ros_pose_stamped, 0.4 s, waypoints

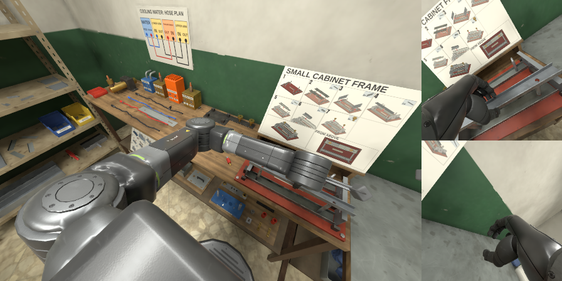R 501 -410 237, 34 -42 -84, 75 -42 51, 33, tips 15 23 124, 24 70 125, 7 71 125, -10 40 66, -22 39 60. L 429 -69 124, 4 -9 -100, -100 1 -4, 23, tips 15 -26 125, 21 -63 126, 5 -64 125, -12 -64 122, -28 -61 109. Base. Head 34 46. Camera 66 43 579, 57 40 -72, 56 -83 -1
right_pose: {position: {x: 0.5015, y: -0.4100, z: 0.2374}, orientation: {x: 0.841, y: 0.464, z: 0.048, w: 0.275}}
right_gripper: {position: 0.0327}
right_thumb: {thumb_x: 0.0149, thumb_y: 0.0229, thumb_z: 0.1241}
right_index: {index_x: 0.0235, index_y: 0.0701, index_z: 0.1249}
right_middle: {middle_x: 0.0065, middle_y: 0.0709, middle_z: 0.1251}
right_ring: {ring_x: -0.0101, ring_y: 0.0401, ring_z: 0.0658}
right_little: {little_x: -0.0217, little_y: 0.0389, little_z: 0.0596}
left_pose: {position: {x: 0.4291, y: -0.0690, z: 0.1237}, orientation: {x: 0.702, y: -0.711, z: 0.046, w: 0.018}}
left_gripper: {position: 0.0228}
left_thumb: {thumb_x: 0.0149, thumb_y: -0.0261, thumb_z: 0.1246}
left_index: {index_x: 0.0213, index_y: -0.0634, index_z: 0.1257}
left_middle: {middle_x: 0.0048, middle_y: -0.0644, middle_z: 0.1253}
left_ring: {ring_x: -0.0122, ring_y: -0.0640, ring_z: 0.1222}
left_little: {little_x: -0.0278, little_y: -0.0607, little_z: 0.1094}
base: {forward: 0.0000, left: 0.0000, turn_left: 0.000}
head: {pan: 0.600, tilt: 0.798}

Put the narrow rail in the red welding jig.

right_pose: {position: {x: 0.5013, y: -0.4098, z: 0.2375}, orientation: {x: 0.841, y: 0.464, z: 0.048, w: 0.275}}
right_gripper: {position: 0.0326}
right_thumb: {thumb_x: 0.0151, thumb_y: 0.0232, thumb_z: 0.1241}
right_index: {index_x: 0.0235, index_y: 0.0702, index_z: 0.1249}
right_middle: {middle_x: 0.0065, middle_y: 0.0704, middle_z: 0.1253}
right_ring: {ring_x: -0.0102, ring_y: 0.0406, ring_z: 0.0653}
right_little: {little_x: -0.0215, little_y: 0.0389, little_z: 0.0597}
left_pose: {position: {x: 0.4293, y: -0.0678, z: 0.1075}, orientation: {x: 0.705, y: -0.707, z: 0.050, w: 0.019}}
left_gripper: {position: 0.0079}
left_thumb: {thumb_x: 0.0157, thumb_y: -0.0483, thumb_z: 0.1183}
left_index: {index_x: 0.0206, index_y: -0.0499, index_z: 0.1217}
left_middle: {middle_x: 0.0041, middle_y: -0.0597, middle_z: 0.1232}
left_ring: {ring_x: -0.0119, ring_y: -0.0602, ring_z: 0.1211}
base: {forward: -0.0001, left: 0.0000, turn_left: 0.000}
